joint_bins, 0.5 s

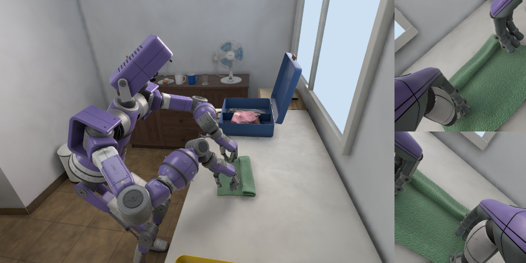R joints 96 43 -68 117 43 -80 57, 535 -97 33, -1 0 -100, 98 20 -1, 30, tips 15 24 124, 21 70 125, 4 70 126, -13 70 121. L joints 98 38 -73 117 40 -84 65, 527 67 24, 0 1 -100, -99 15 1, 0, tips 14 -49 122, 25 -48 125, 3 -50 125, -13 -50 122. Torso joints 341. Base. Camera 631 -801 690, -24 84 -49, 97 23 -7

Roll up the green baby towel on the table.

128 128 128 125 133 138 112 95 128 126 128 128 130 128 128 130 128 128 130 128 128 127 131 130 128 121 136 66 126 156 134 130 106 133 127 107 133 128 113 128 128 128 128 128
